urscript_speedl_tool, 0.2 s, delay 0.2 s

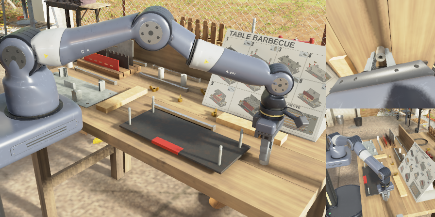R 297 550 821, 1 100 0, -54 0 -84, 27. Base. Camera 582, 1 45 89, 100 -2 0

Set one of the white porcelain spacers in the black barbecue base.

speedl(in_tool([-0.005, 0.000, -0.056, 0.00, 0.00, 0.00]), a=5)
rq_move(255)
set_base([0.000, 0.000, 0.00])
